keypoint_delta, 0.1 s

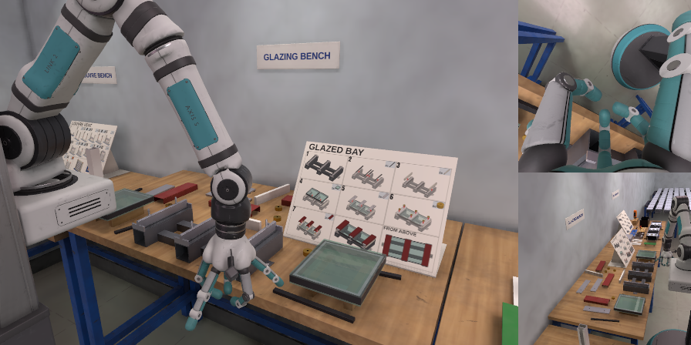R -75 474 646, -7 100 -3, -67 -3 74, 25, tips 0 -21 133, 113 -37 129, 12 16 133, -12 16 133, -113 -37 129. Base. Camera 512, -1 30 96, 100 2 0

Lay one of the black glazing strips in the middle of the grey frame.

R499504499503500497497499503t500500499i499500500m500499500r500499500l501500500
